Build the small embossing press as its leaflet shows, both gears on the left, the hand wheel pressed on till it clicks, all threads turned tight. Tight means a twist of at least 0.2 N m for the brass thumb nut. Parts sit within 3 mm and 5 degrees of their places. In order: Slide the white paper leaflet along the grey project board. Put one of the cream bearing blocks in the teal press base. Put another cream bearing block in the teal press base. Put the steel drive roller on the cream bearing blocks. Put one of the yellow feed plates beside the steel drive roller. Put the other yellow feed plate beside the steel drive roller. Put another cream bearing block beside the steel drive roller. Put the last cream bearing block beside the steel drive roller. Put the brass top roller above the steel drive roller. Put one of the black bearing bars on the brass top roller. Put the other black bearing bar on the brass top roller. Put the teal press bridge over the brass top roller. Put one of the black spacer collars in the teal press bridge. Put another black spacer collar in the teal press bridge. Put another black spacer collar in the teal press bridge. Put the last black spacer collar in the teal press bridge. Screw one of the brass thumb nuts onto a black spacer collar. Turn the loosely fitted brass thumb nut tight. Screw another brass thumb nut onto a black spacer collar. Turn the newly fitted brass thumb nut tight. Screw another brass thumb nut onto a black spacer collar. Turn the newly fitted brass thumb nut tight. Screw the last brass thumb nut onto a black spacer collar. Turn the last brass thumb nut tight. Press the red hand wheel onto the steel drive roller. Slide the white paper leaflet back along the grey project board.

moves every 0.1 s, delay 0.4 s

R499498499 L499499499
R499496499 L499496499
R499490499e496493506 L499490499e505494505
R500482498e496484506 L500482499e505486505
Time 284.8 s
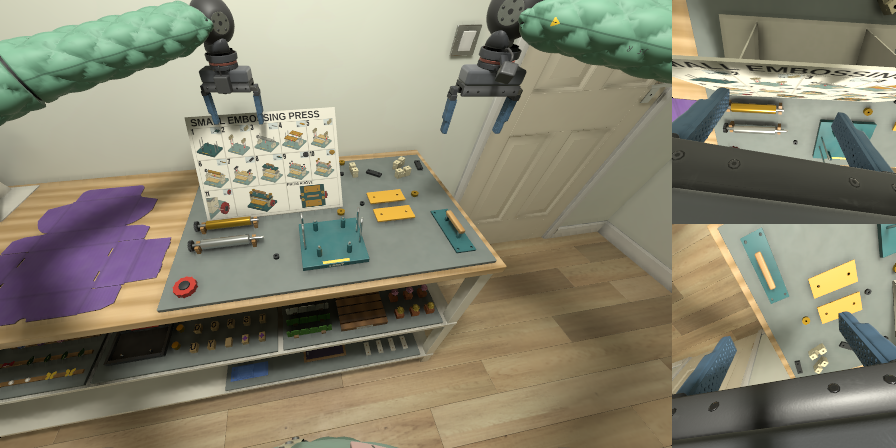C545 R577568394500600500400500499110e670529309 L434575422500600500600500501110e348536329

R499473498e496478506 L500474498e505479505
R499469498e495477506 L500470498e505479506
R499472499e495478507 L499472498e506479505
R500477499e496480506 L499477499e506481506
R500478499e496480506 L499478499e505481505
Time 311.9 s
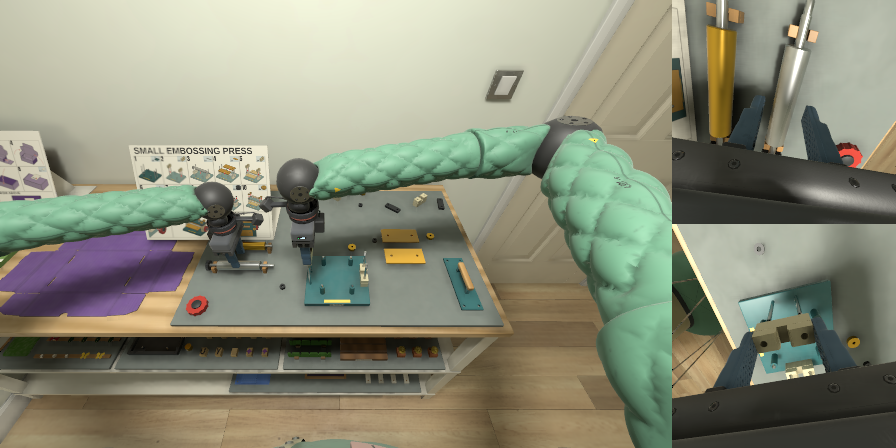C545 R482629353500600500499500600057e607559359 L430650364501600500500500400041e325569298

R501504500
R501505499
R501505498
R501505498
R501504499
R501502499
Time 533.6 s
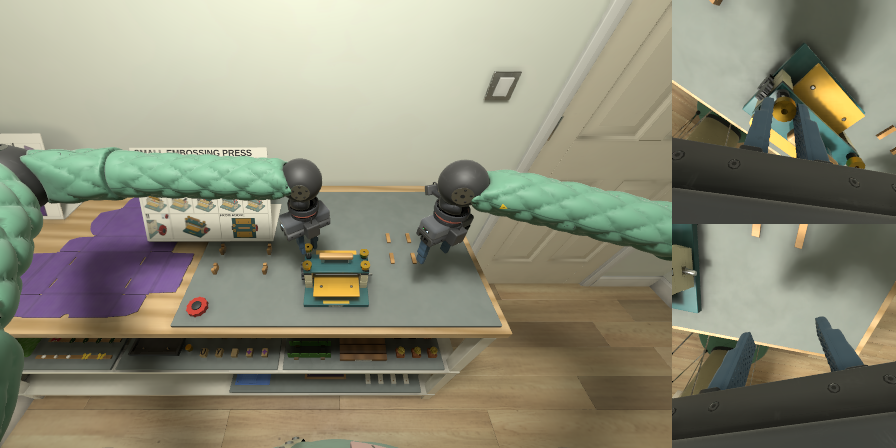C545 R560627350500600500590500544065e675576300 L481632359500600500585500552023e358563338

L499504498
L499503499
L499503499
L499502499
L499502499
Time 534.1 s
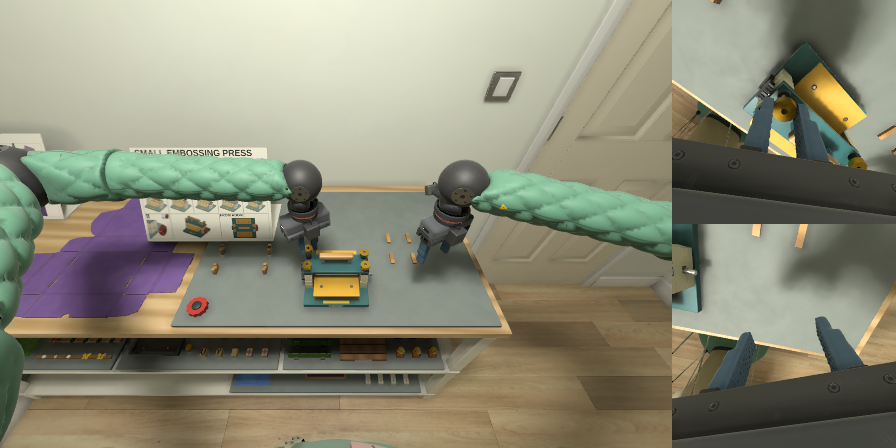C545 R560627350500600500590500544065e675576300 L481633358500600500585500552023e358564339

L499502499
L499503499
L499503499
hold
hold
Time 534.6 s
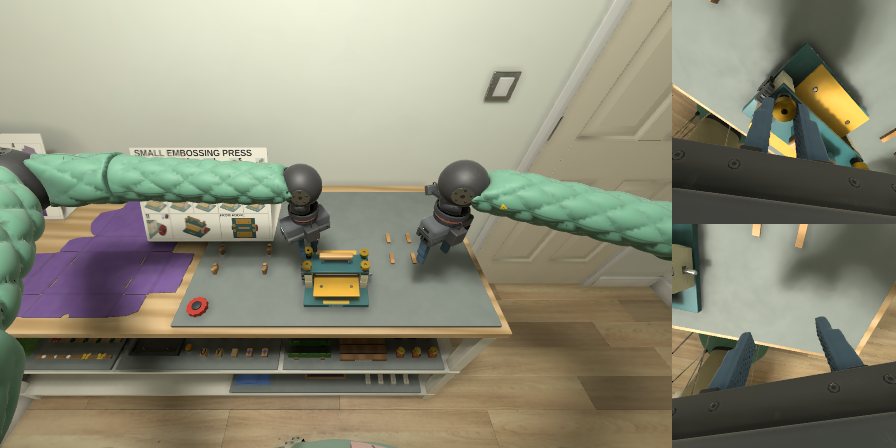C545 R559627350500600500590500544065e675576300 L481635358500600500585500552023e358565338

L499500498500522500500
L499500498500545500500e501494502
L499500499500556500500
L499501499500558500500e503491503
L499501499500557500500
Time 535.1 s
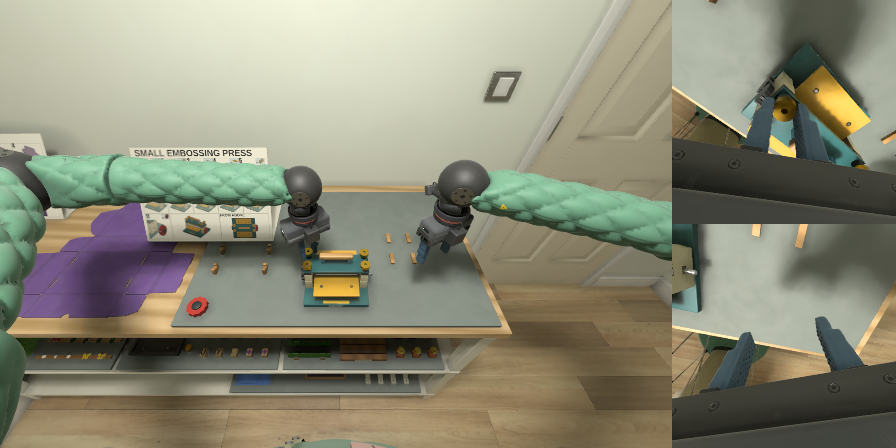C545 R560627350500600500590500544065e675576301 L481636358500600500586500550022e358566338

L499501499500559500500
L499501499500557500500e504492503
L500501499500558500500
L500501499500558500500
L500501499500557500500e504494503
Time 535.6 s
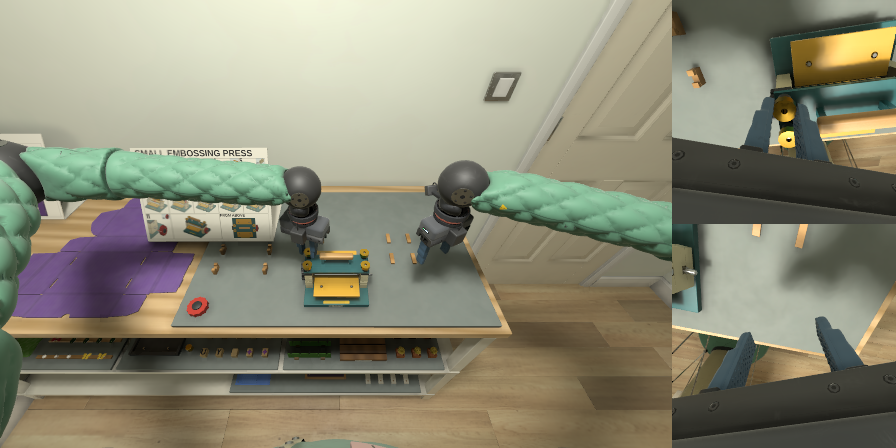C545 R560628351500600500590500544065e675577301 L481636359500600500590500456022e358561339

L500501499500558500500
L501501498500558500500
L501501498500558500500e503495503
L501501498500558500500
L501501498500559500500
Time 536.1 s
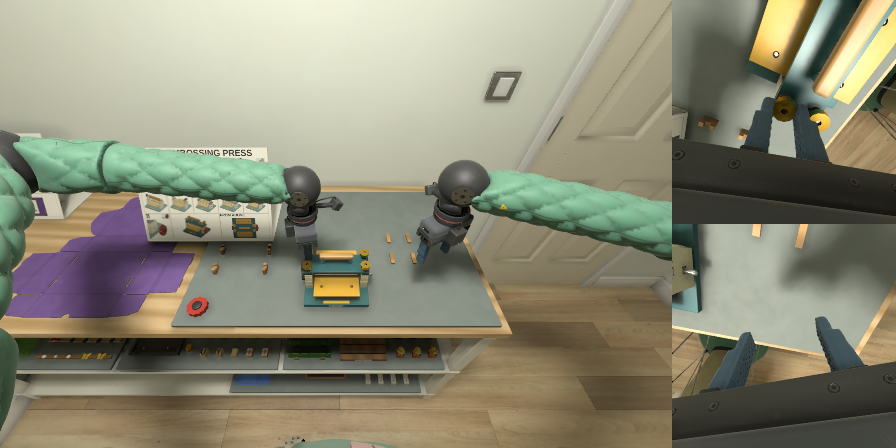C545 R560628351500600500590500544065e675577301 L481636359500600500510500401022e359557340

L501501497500558500500e505496504
L501501497499557500500
L501501497499558500500e506493504
L501501497500558500500
L500501497500557500500
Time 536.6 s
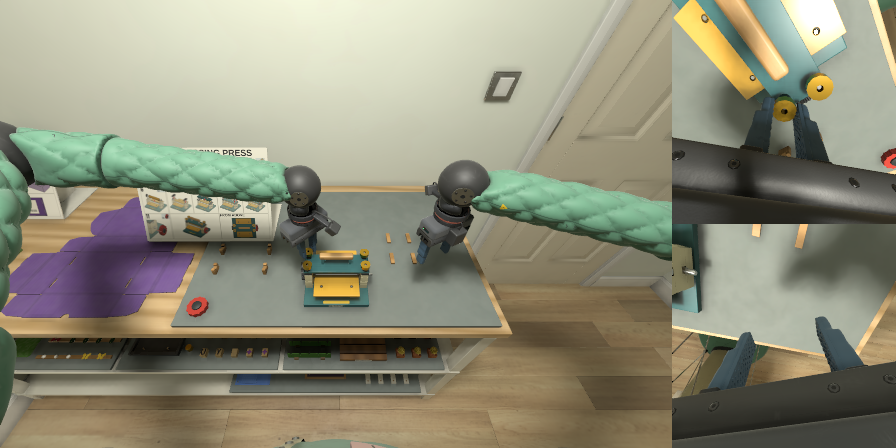C545 R560627350500600500590500544065e675576300 L481636359500600501421500439022e360553340

L500501497500558500500e505496503
L500501496499557500500
L500502496499558500500
L499502496500554500500
L499501497500535500500e504498502
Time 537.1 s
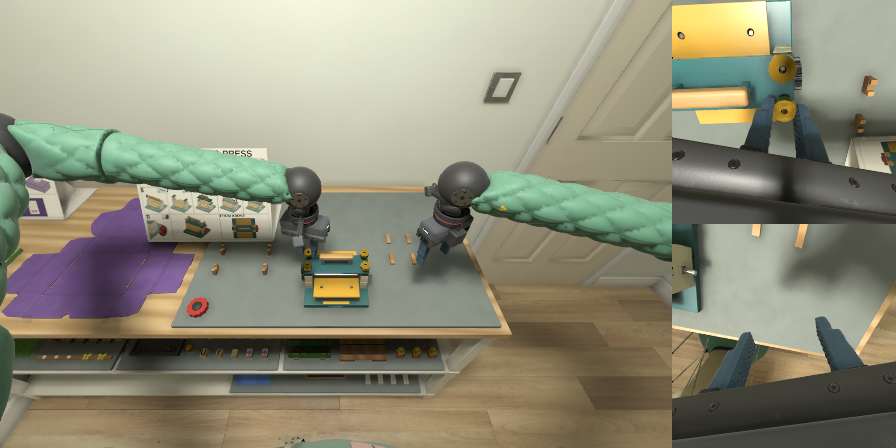C545 R560628350500600500590500544065e675577300 L481637359500600501406500535022e361549341

hold
hold
hold
L499499499500500500500
hold
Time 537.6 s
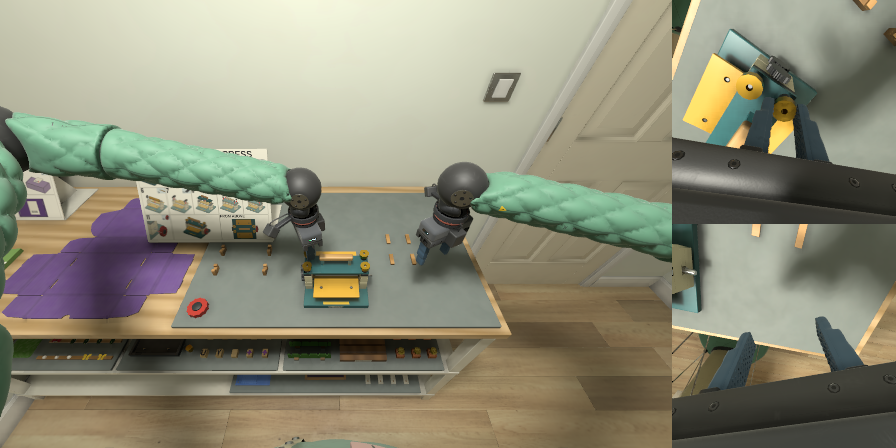C545 R559628350500600500590500544065e675576300 L481636359500600501462500593022e361546341

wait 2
L498500498499477500510
L498501497499455500506
L498501497500443500500e501509501
L498501497500442500500
L499499499500441500500
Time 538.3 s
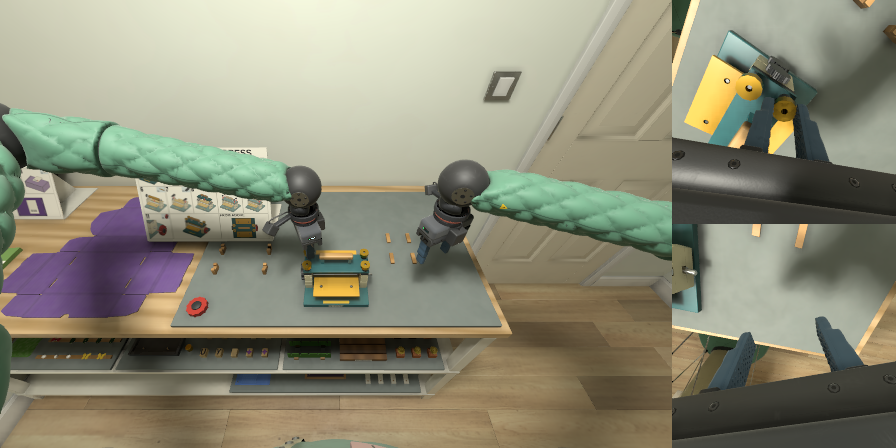C545 R559627350500600500590500544065e675576300 L481636359500600501463500593022e361545341

L499500499500441500500e502510501
L500499499500441500500
L499499499500441500500
L499498499500440500500e499509500
L499499499500440500500
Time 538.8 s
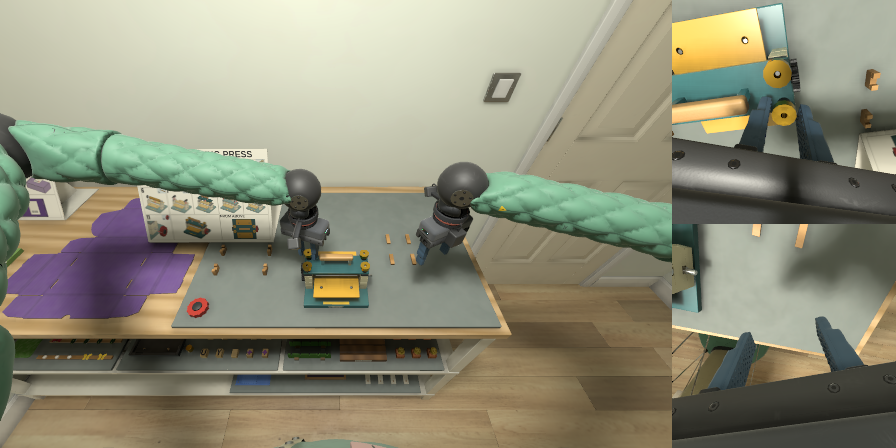C545 R559628350500600500590500544065e675577300 L481638358500600500404500526028e360550341

L500499499500442500500e501509501
L499499499500441500500
L499499499500441500500e500509500
L499499499500441500500
L499499499500442500500
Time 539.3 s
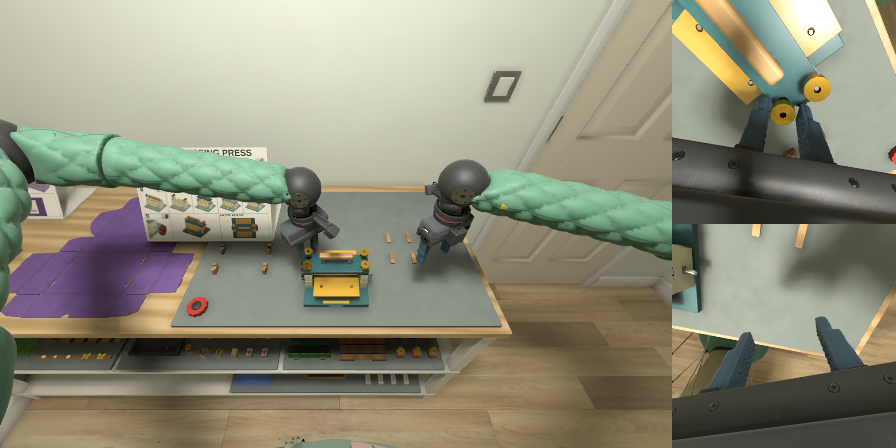C545 R559627350500600500590500544065e675576300 L481636358500600500429500430028e360553340

L499499498500440500500e501511500
L499499499500441500500
L500498499501440500500e500509500
L499499499501441500500
L499499499500441500500e499511499
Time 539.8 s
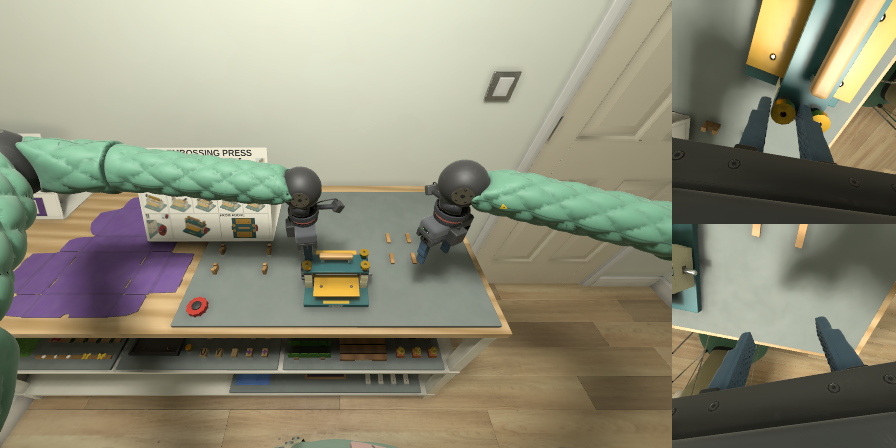C545 R559627350500600500590500544065e675576300 L481636359500600500526500403028e359557340

L499500499500441499500
L499499499500442500500e499510499
L499499499500441500500
L499498499500440500500e502509500
L499499499500441500500
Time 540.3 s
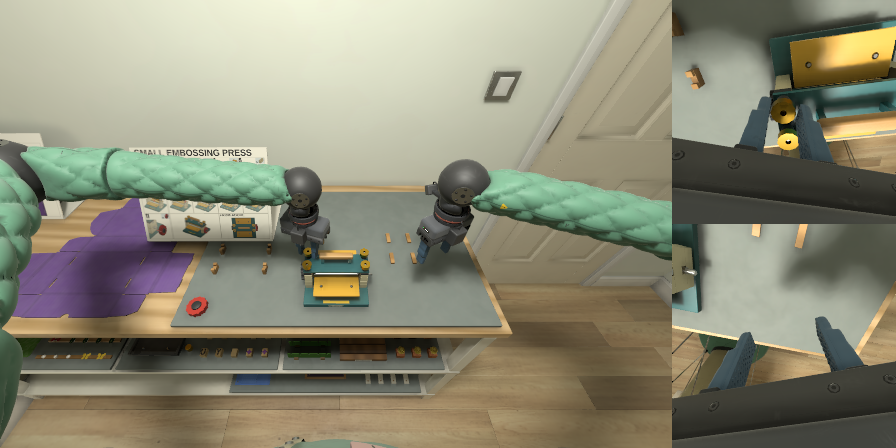C545 R559627350500600500590500544065e675576300 L481636358500600500597500475028e358562339

L499499499500441500500
L499499499501442500482e501512499
L499499499501471500500
L499499499500514500500
L499499498500547500500e501494502
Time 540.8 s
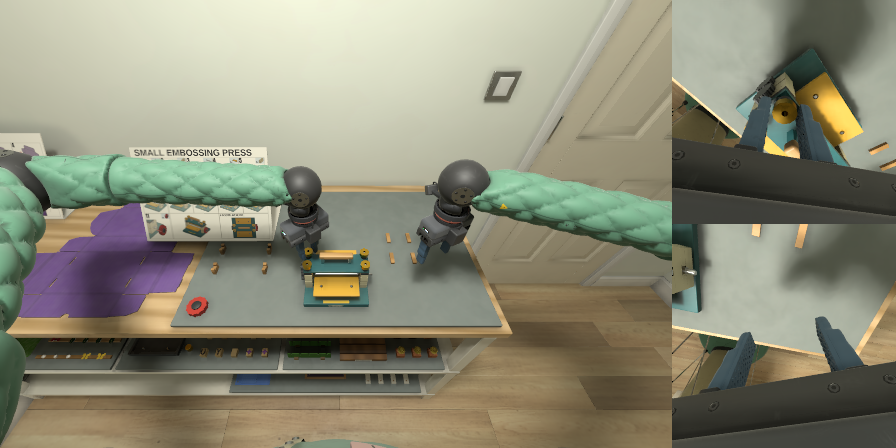C545 R559627350500600500590500544065e675576300 L481636359500600500570500571028e358566338

L499499498500558500500
L499499498500561500500e502490503
L499499498500560500500
L499499498500560500500e503491503
L499499498500560500500
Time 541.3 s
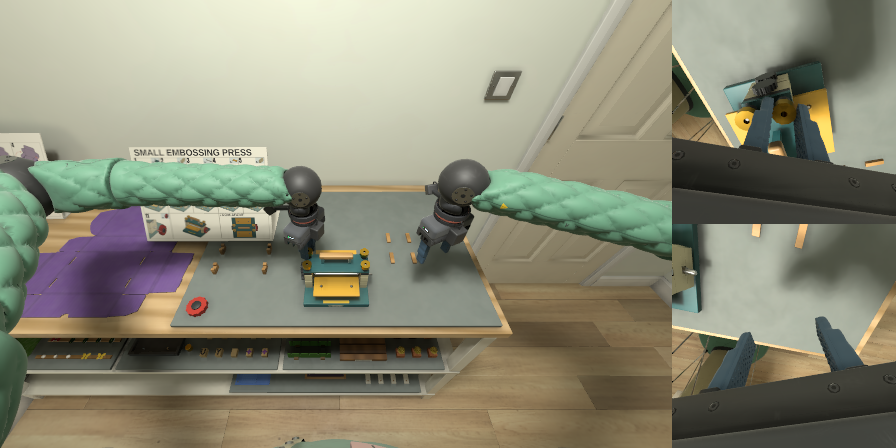C545 R560627350500600500590500544065e675576300 L481636359500600500556500583023e358567338

L499499498500561500500e503490503
L499499498500559500500
L499499498500559500500
L500499498500559501500e504493504
L500499498500560501500
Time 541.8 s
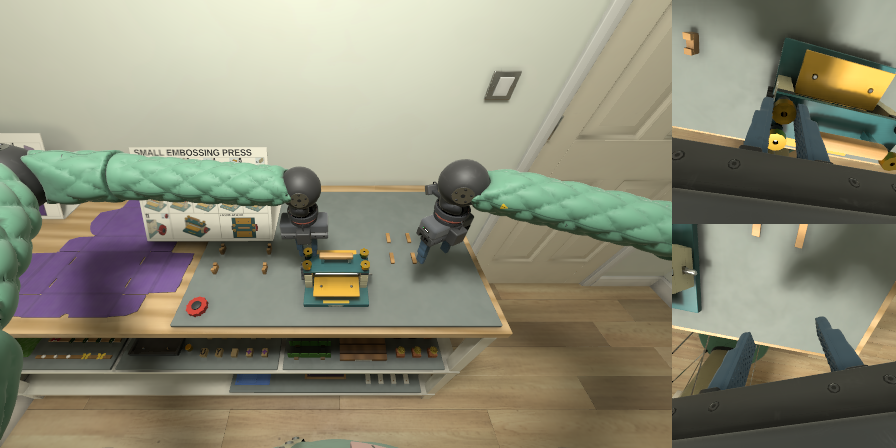C545 R559627350500600500590500544065e675576300 L481636359500600501600500491023e358562339

L500499498500560500500e506491504
L500499498500560500500
L499499498500559500500
L499499498500560500500e505493503
L500499498500561500500
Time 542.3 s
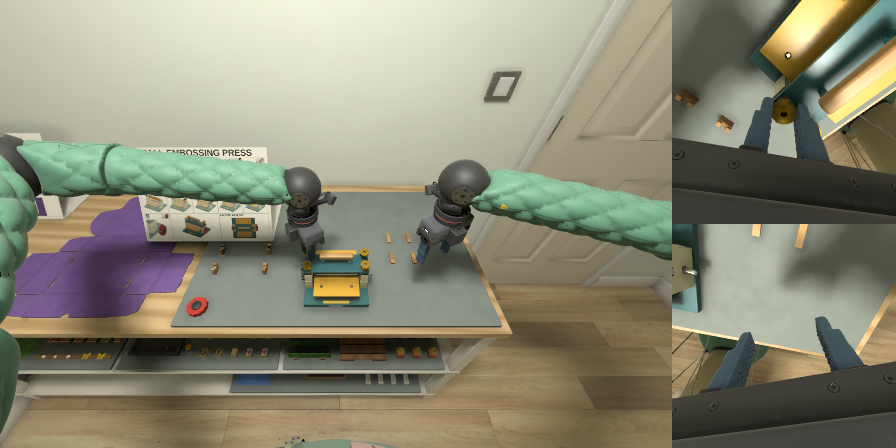C545 R560627350500600500590500544065e675576300 L481637359500600500543500410023e359558339

L500499498500559500500
L500499498500560500500e503494503
L500499498500559500500
L500499498500560500500e504491503
L499499498500559500500
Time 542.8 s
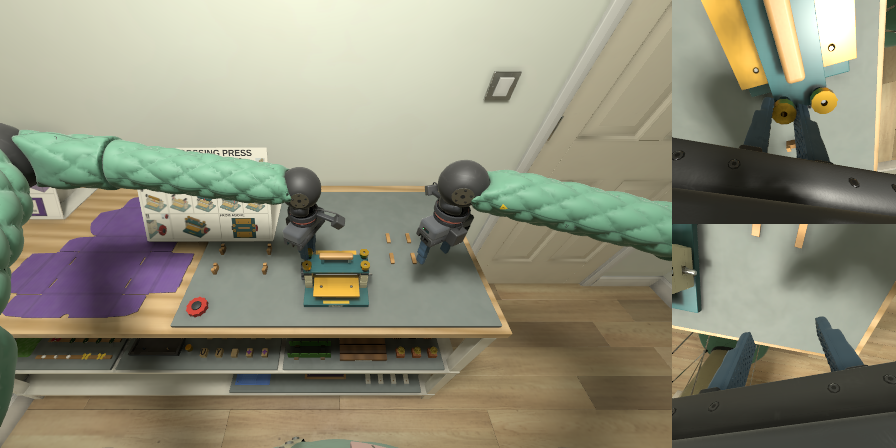C545 R560627350500600500590500544065e675576300 L481637359500600500443500418023e360553340

L499499498500560500500
L499499498500560500500e505493503
L499499498500559500500
L499499498500561500500
L499499498500550500500
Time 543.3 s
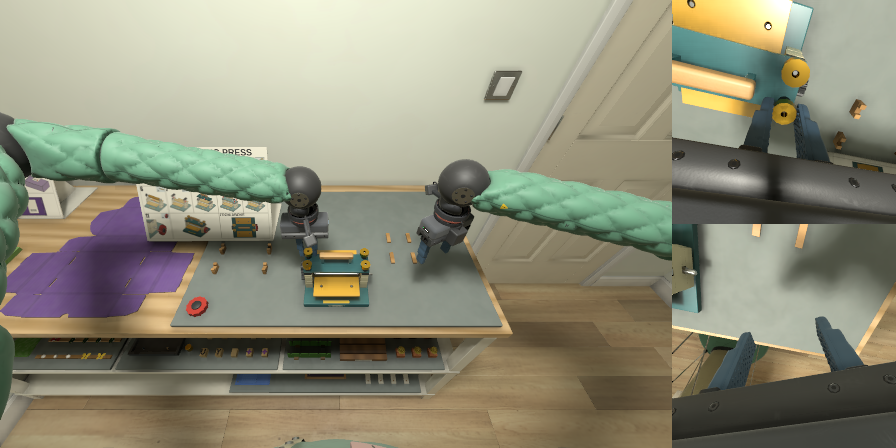C545 R560627350500600500590500544065e675576300 L481636359500600500400500508023e361548341

L499499498500529500500
hold
hold
L499499498500477500510
L499499498500453500505
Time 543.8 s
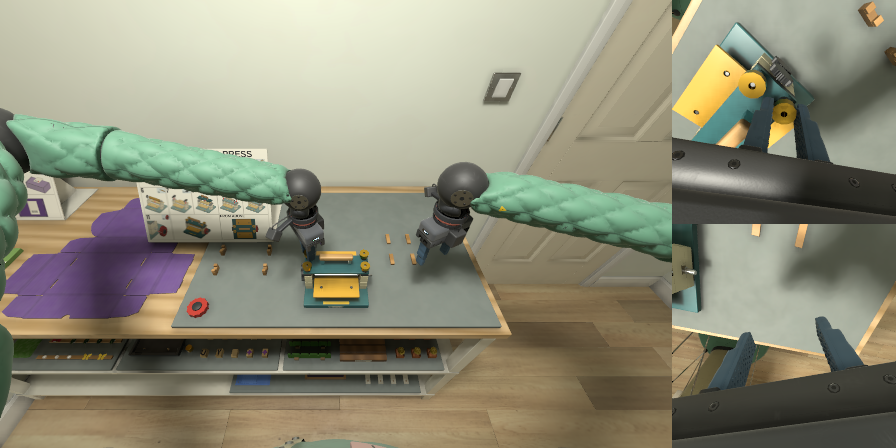C545 R559628350500600500590500544065e675577300 L481638359500600500454500589023e361547341

L499499498500440500500e502509501
L499499498500439500500
L500499499500440500500
L499499499500440500500e499510500
L499499499500441500500
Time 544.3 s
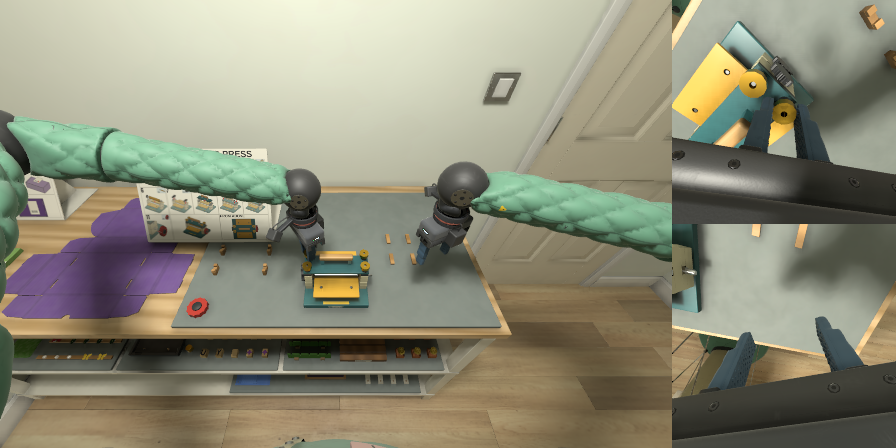C545 R559628350500600500590500544065e675577300 L481638358500600500437500578029e361548341

L499499499500442500500
L499499499500442500500e500511500
L500498499500441500500
L500499499500440500500e502509501
L499499499500440500500
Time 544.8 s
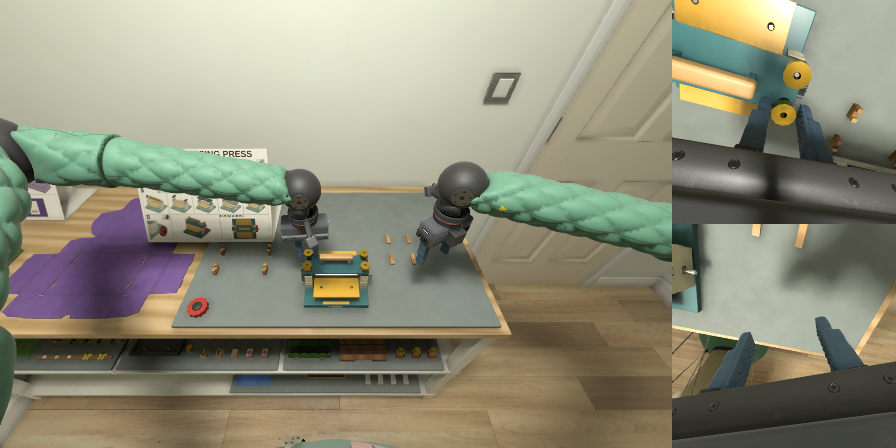C545 R559628350500600500590500544065e675577300 L481638358500600500402500482028e360552340

L499499499500440500500
L499499499500440500500e501510500
L499499499500441500500
L499498499500440500500
L499500498500440500500e499512499
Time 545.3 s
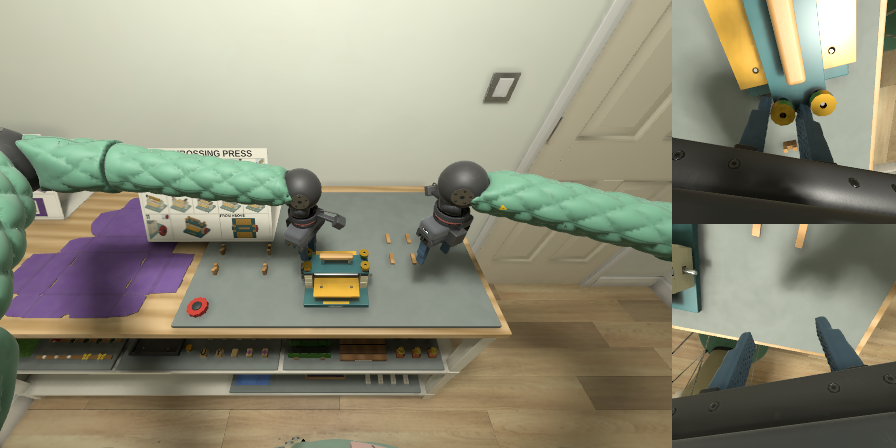C545 R559628350500600500590500544065e675577300 L481637359500600500465500406028e359556340

L499499499500442500500
L499498500500442500500
L499499499500442500500e500512499
L499500499500441500500
L499499499501441500500e501512499
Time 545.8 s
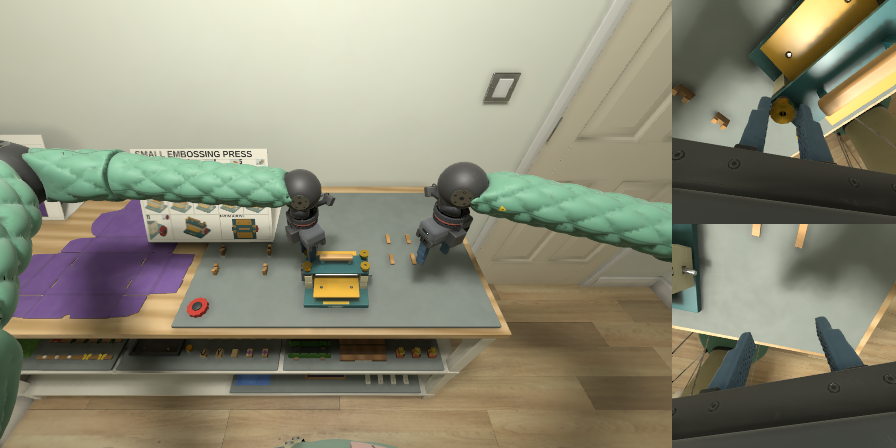C545 R559628350500600500590500544065e675577300 L481638358500600500565500424028e358562339

L499499499500441500500
L499498499500441500500e501511499
L499499499500441500500
L499499499501441500500e501511499
L499499499501443500482
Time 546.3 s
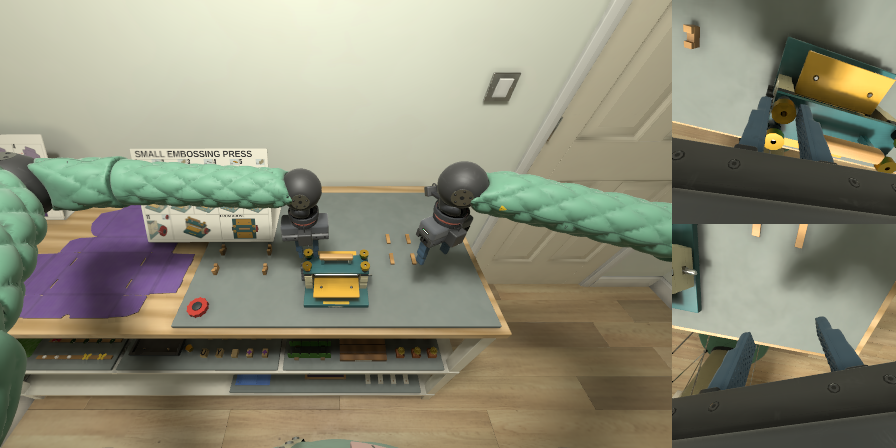C545 R559628350500600500590500544065e675577300 L481638358500600500598500518028e358567338

L499499499500475499500
L500499498500520499500e503496502
L499499498500550500500
L499499498500560500500
L499499498500560500500e504490504
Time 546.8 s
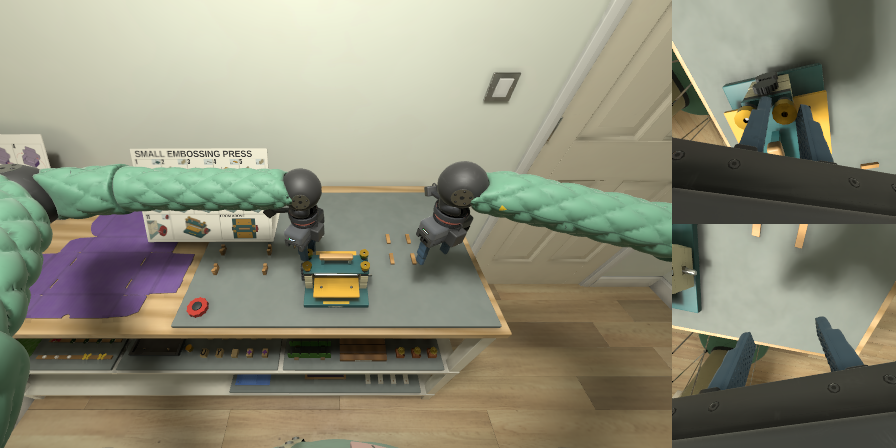C545 R559628350500600500590500544065e675577300 L481637359500600500534500594028e358572337

L499499498500560500500
L499499498500561500500
L499499498500559500500e502491503
L499499498500559500500
L499499498500560500500e502490503
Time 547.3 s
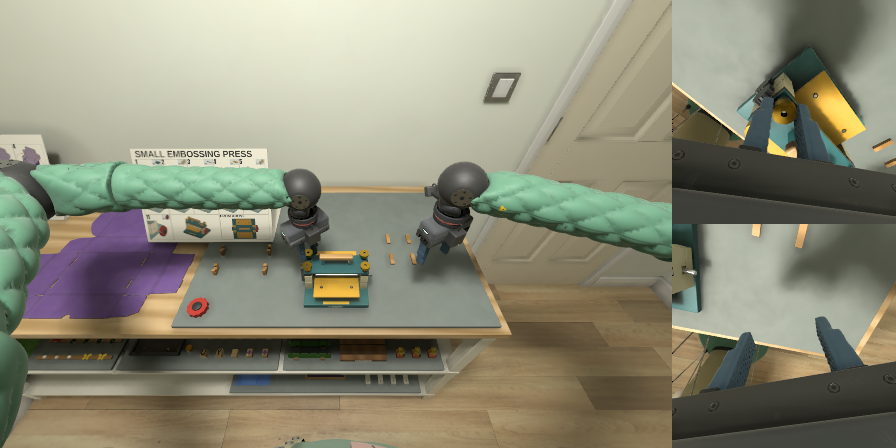C545 R560628350500600500590500544065e675577300 L481638359500600500586500551024e358569337

L500499498500560500500
L500499498500561500500e504490504
L500499498500560500500
L500499498500560500500
L500499498500559500500e502491503
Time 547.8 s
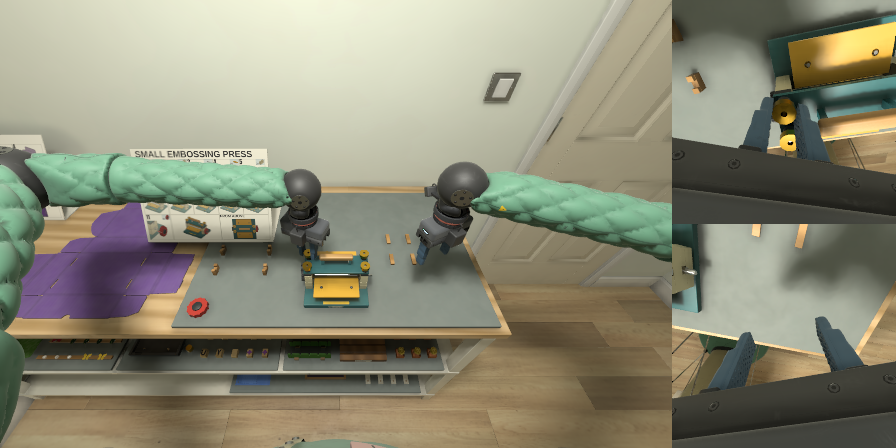C545 R559628350500600500590500544065e675577300 L481638359500600500587500451024e358564338

L500499498500560500500
L500499498500561500500
L500499498500560500500e503492503
L500499498500560500500
L500499498500560500500
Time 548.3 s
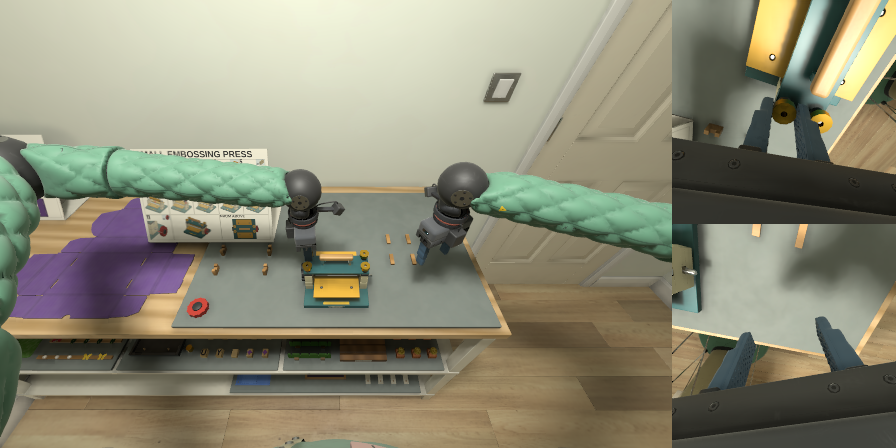C545 R560628350500600500590500544065e675577300 L481638359500600500501500400024e359559339

L500499498500560500500e503492503
L500499497500560500500
L500499497500561500500
L499499497500561500500e503494502
L499499497500560500500
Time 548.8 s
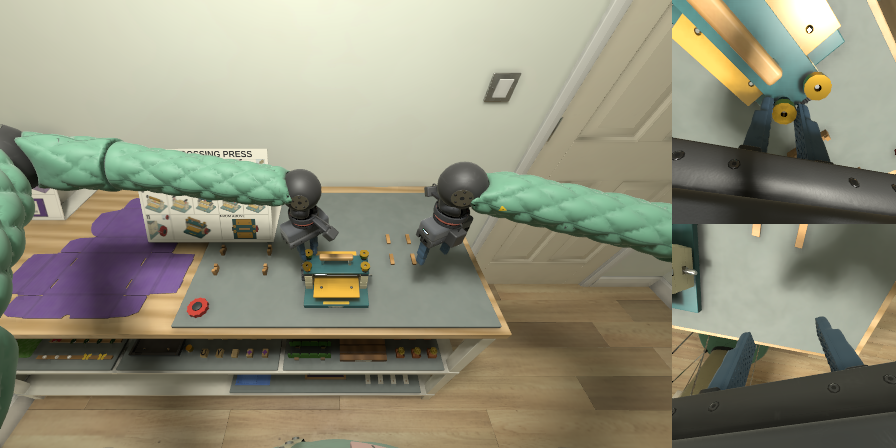C545 R560628350500600500590500544065e675577300 L481638359500600500414500450024e360554340

L499499497500560500500e505492503
L499499498500560500500
L499499498500550500500
L499499498500527500500
L499499498500509500500
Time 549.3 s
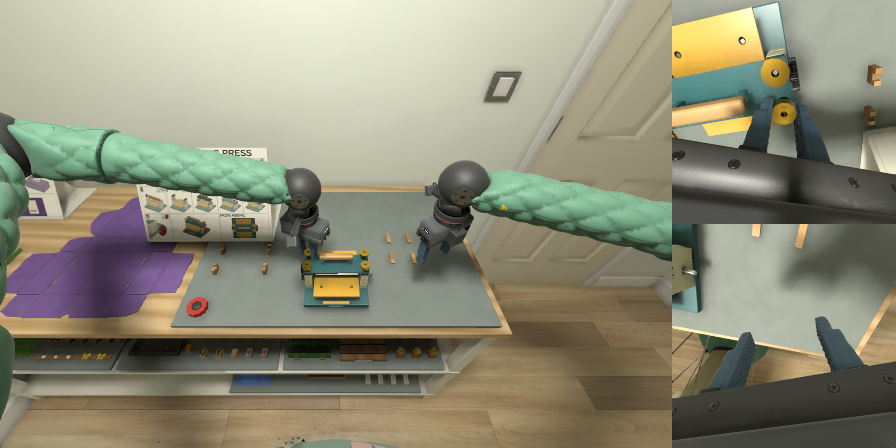C545 R560627350500600500590500544065e675576300 L481637359500600500413500550024e361548341

hold
hold
L499499498500477500510
L499499498500454500504e502508501
L499499498500441500500
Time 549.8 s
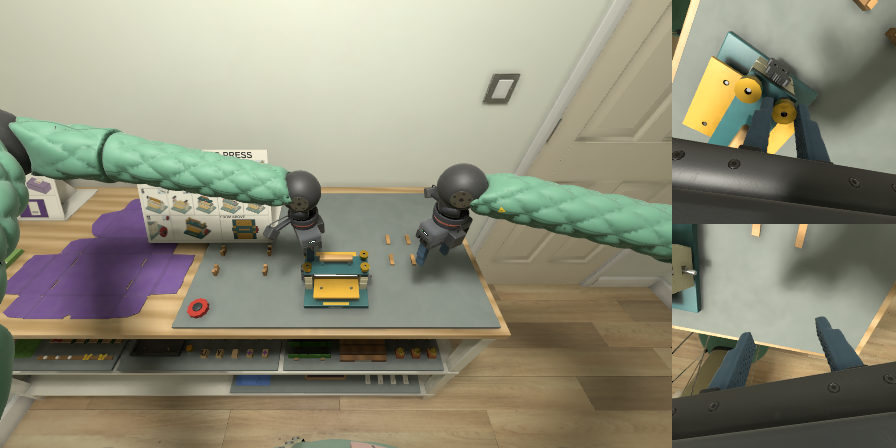C545 R559629350500600500590500544065e675577300 L481639359500600500462500593024e361548341

L499499498500441500500e502508501
L499498499500440500500
L500499499500440500500
L499499499500440500500e500511500
L499499499500441500500
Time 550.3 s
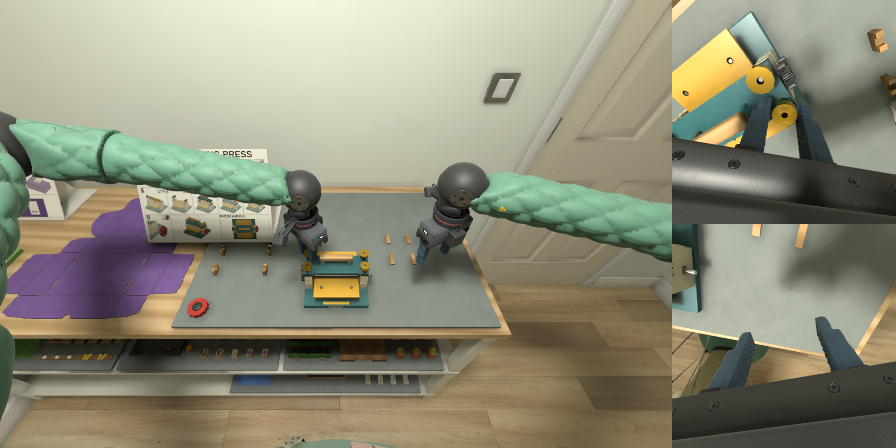C545 R559628350500600500590500544065e675577300 L481638358500600500422500562028e361549341

L499498499500440500500
L500499499500441500500e499511500
L499499499500441500500
L499499499500442500500e501510500
L499499499500442500500
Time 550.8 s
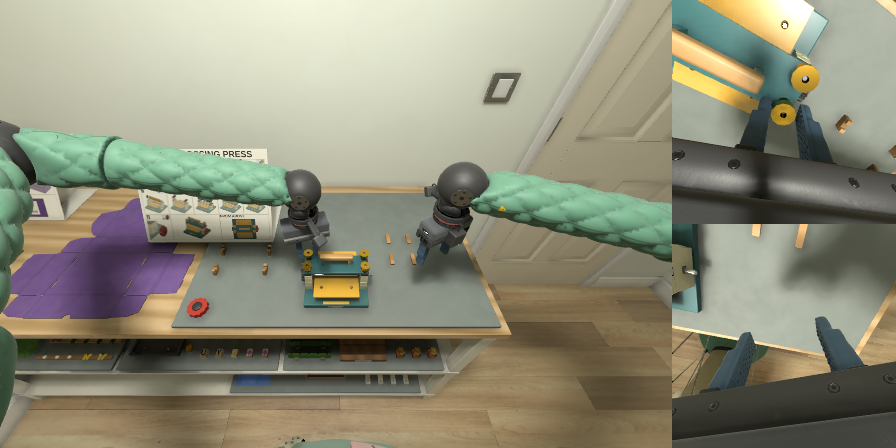C545 R559628350500600500590500544065e675577300 L481638358500600500407500463028e360553340

L499499499500441500500e501509500
L499499499500440500500
L499499499500440500500
L499500499500441500500e502511500
L499499499500440500500
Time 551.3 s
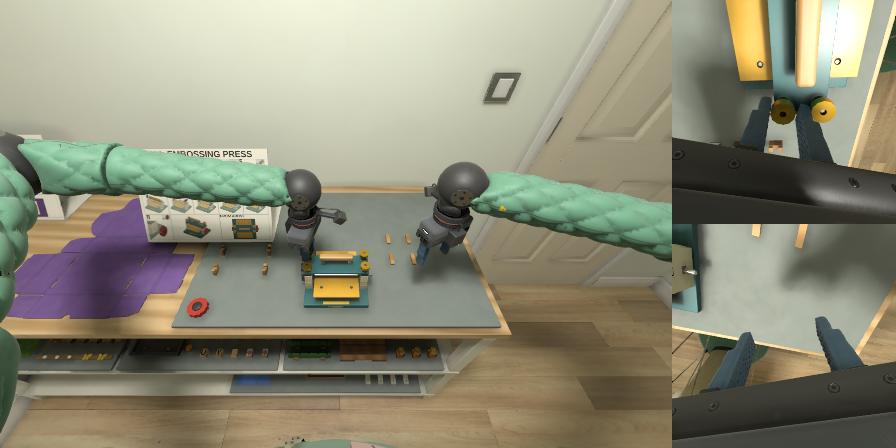C545 R559628350500600500590500544065e675577300 L481638358500600500485500401028e359558340

L500498499500441500500
L499499498500442500500e500512499
L499499499501442500500
L499498499501441500500e500510499
L499499499500441500500
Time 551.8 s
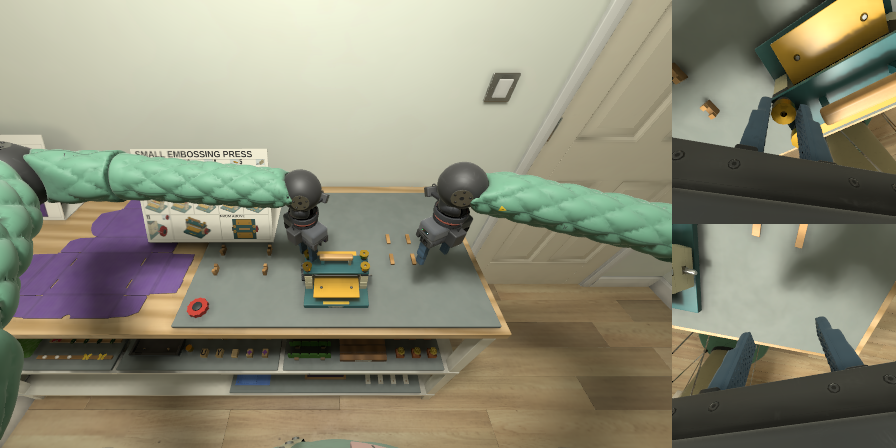C545 R559628350500600500590500544065e675577300 L481638359500600500579500439028e358563339

L499499499500440500500e501512499
L499499499500441499500
L499499499500440499500e501512498
L499499499500442500482
L499499499500474500500
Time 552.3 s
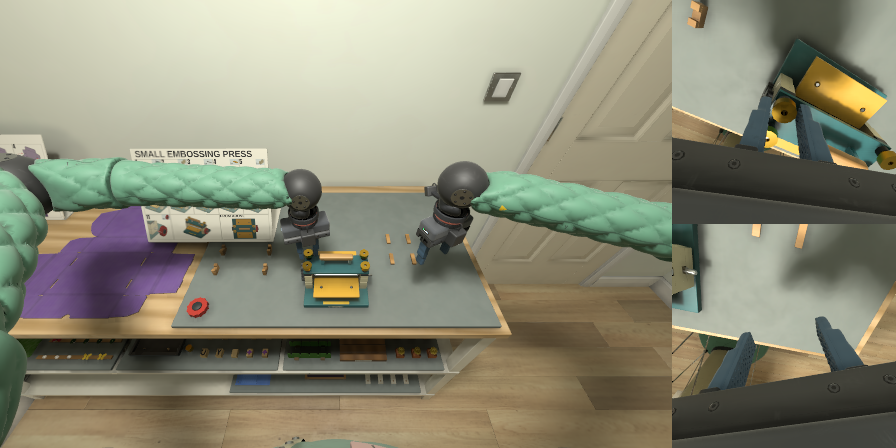C545 R559628350500600500590500544065e675577300 L481638358500600500593500538028e358568338

L499500498500519500500
L499500498500550500500e504490504
L499500498500560500500
L500500498500561500500
L499500498500560500500e502492503
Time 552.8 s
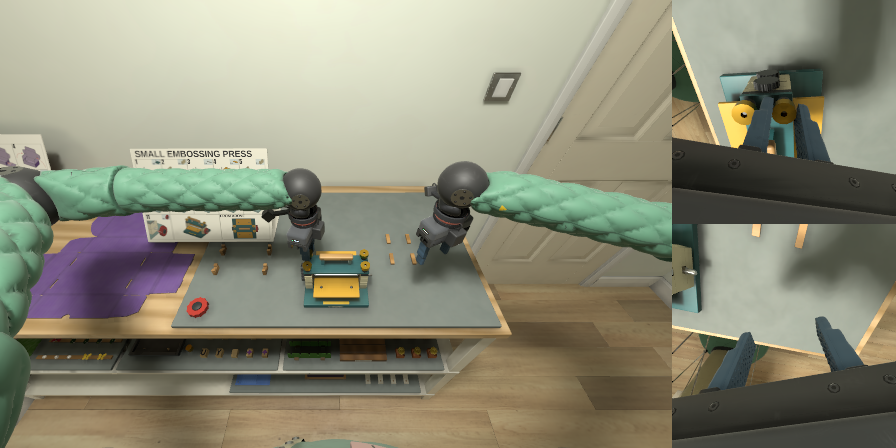C545 R560628350500600500590500544065e675577300 L481638359500600500529500596024e357573337

L499500498500560500500
L499500498500561500500e504489504
L499500498500561500500
L499500498500561500500
L499500498500559500500e503492503
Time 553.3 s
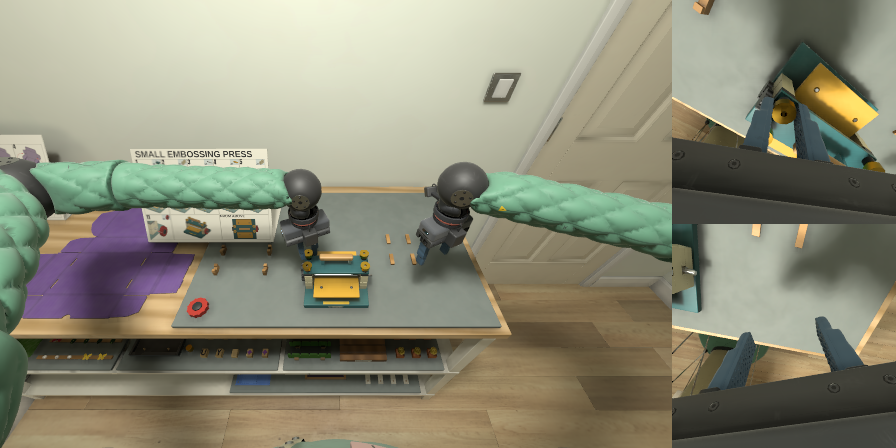C545 R560629350500600500590500544065e675577300 L481638359500600500595500532023e358568338

L499500498500559500500
L500500498500560500500e504490504
L500500498500560500500
L500500498500560500500
L499500498500559500500e504492503
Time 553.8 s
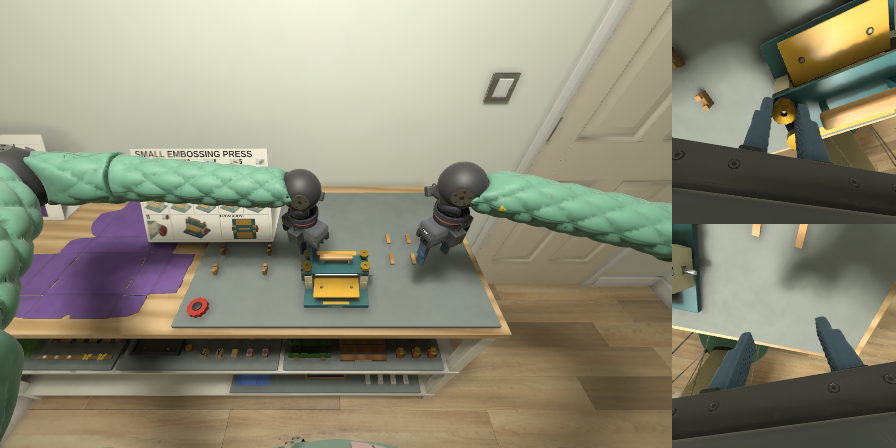C545 R559628350500600500590500544065e675577300 L481638359500600500575500433023e358562339

L499500498500561500500
L499500498500561500500
L500500498500561500500e503494503
L500500498500560500500
L500500498500561500500
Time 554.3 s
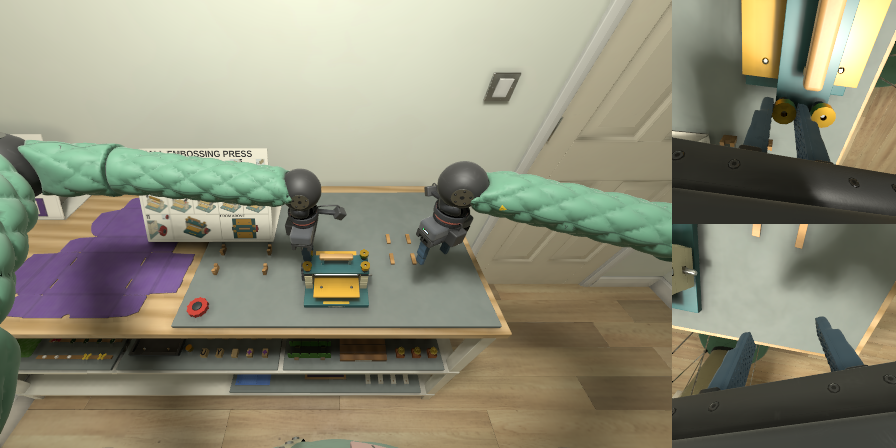C545 R560628350500600500590500544065e675577300 L481638359500600500480500402023e359557340

L500500498500559500500e504494504
L499500498500560500500
L499500498500560500500e505493503
L499500498500560500500
L499500498500559500500e504492503
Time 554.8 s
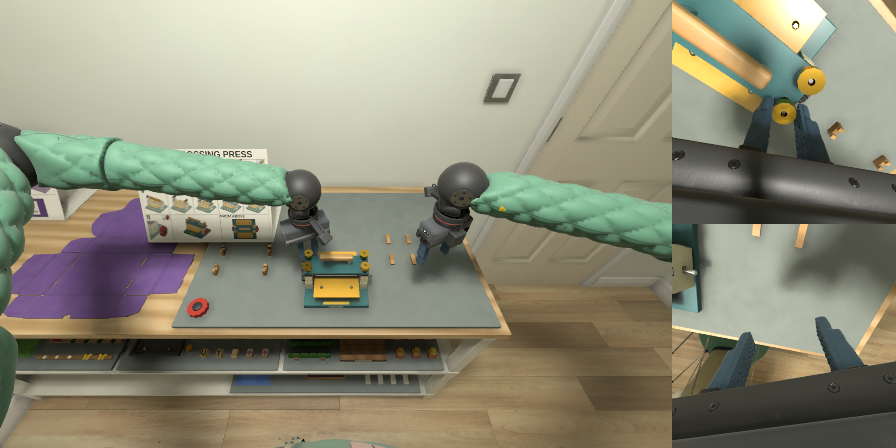C545 R560629350500600500590500544065e675577300 L481638359500600500405500469023e360553340

L499500498500560500500
L499499498500549500500
L499499498500527500500
hold
hold
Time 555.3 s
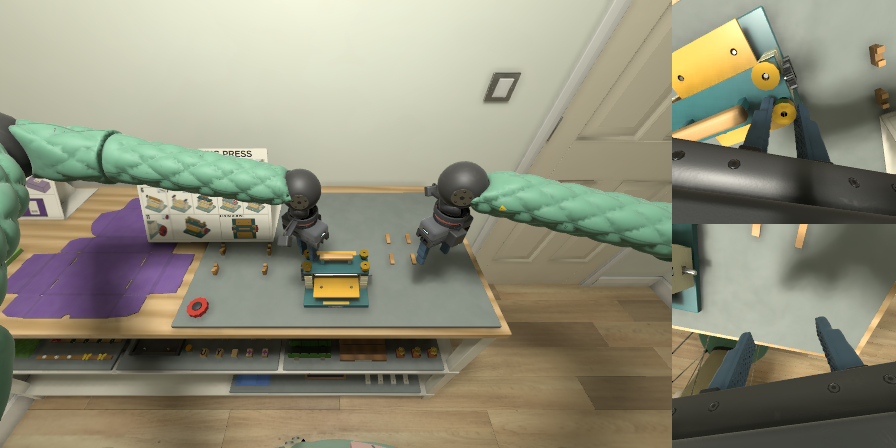C545 R559628350500600500590500544065e675577300 L481638359500600500426500567023e361549341

L499499498500477500510
L499499498500454500505e502508501
L499499498500442500500
L500499499500441500500e501508501
L499499499500441500500
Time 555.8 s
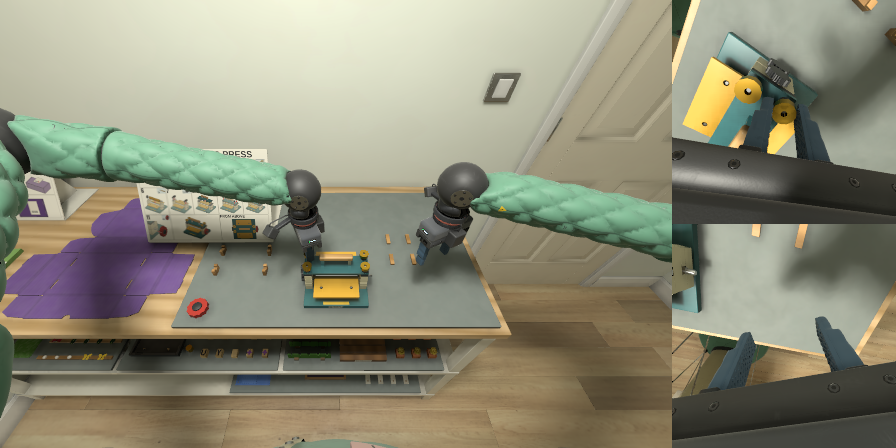C545 R559629350500600500590500544065e675577300 L481638359500600500462500592023e361547341

L500499499500440500500
L499499499500440500500e499509500
L499499499500442500500
L499499499500441500500
L499499499500440500500e501512500
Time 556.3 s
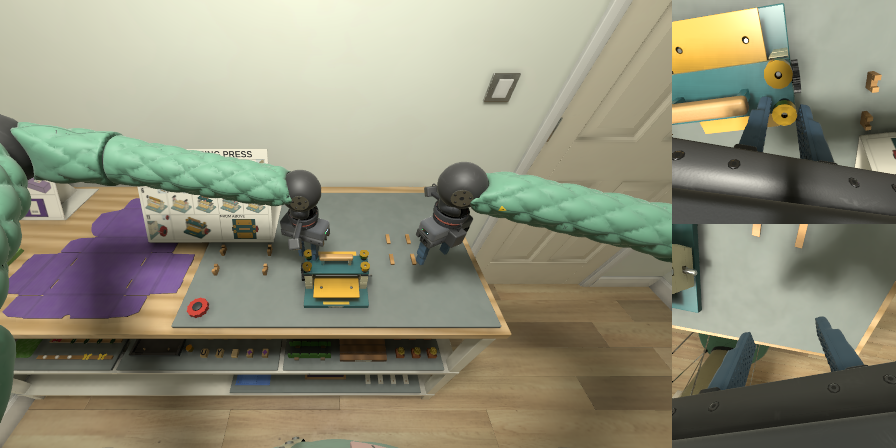C545 R559629350500600500590500544065e675577300 L481638358500600500403500525028e360551341

L499499499500440500500
L499499499500441500500e501510500
L500499499500441500500
L500499499500440500500e503510501
L499500499500441500500
